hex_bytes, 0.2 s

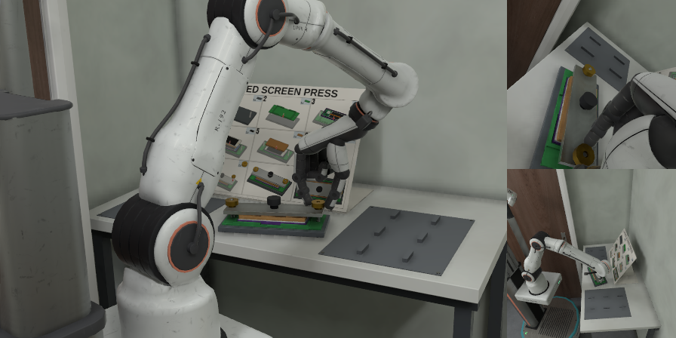R 124 452 1338, -5 100 3, -88 -6 47, 14, tips 21 41 177, 22 89 178, 9 63 98, -14 58 88, -31 57 79. Base. Camera 519, -1 27 96, 100 3 0

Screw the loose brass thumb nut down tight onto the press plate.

800800800800800800E2379781080086D7E57FF800800800800800800800800800800800800
